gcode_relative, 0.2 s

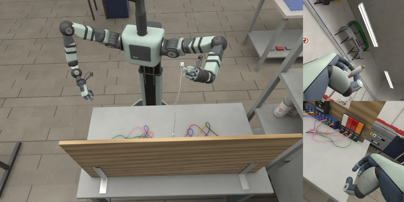R 403 -286 147, -11 41 -91, 97 26 0, 10, tips 14 24 91, 14 55 92, 5 37 62, -8 34 55. L 489 302 649, 21 -87 45, -75 -44 -50, 3, tips 15 -28 90, 15 -49 91, 5 -38 52, -8 -37 46. Base. Camera 1109 346 1247, -57 -16 -81, -24 97 -3

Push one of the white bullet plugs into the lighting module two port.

T1 G91 G1 X0.0 Y0.0 Z0.0 A0.0 B0.0 C0.0 S10.4
T2 G91 G1 X-7.7 Y-7.1 Z-1.2 A0.0 B0.0 C-0.3 S0.0
